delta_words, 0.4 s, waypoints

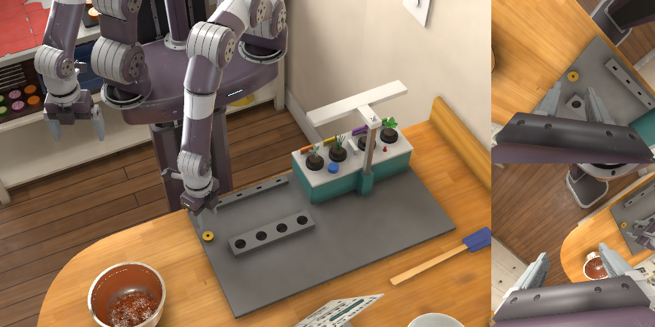R -445 1148 1051, 0 100 0, 100 0 -4, 94. L -173 1402 983, 1 100 0, 60 -1 80, 46. Base. Camera 1519, -4 77 64, 100 5 0

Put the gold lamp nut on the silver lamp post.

R right 0 tipaway 0 L right 2 down 88 tipaway 0 B500500500
